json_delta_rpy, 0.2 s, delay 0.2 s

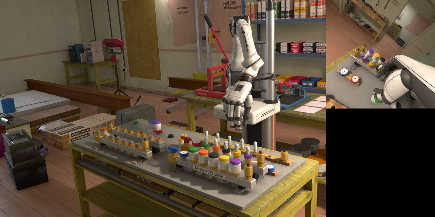R 594 377 206, 0 -1 -100, 100 1 0, 36, tips 21 38 177, 34 95 178, 9 95 178, -14 57 94, -30 55 84. Base. Camera 1916 1269 742, -66 -70 -27, -71 70 -8

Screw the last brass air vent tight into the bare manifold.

{"arm": {"position": {"x": -25.8, "y": 39.8, "z": -8.7}, "rotation": {"roll": -0.1, "pitch": 0.0, "yaw": 3.9}}}
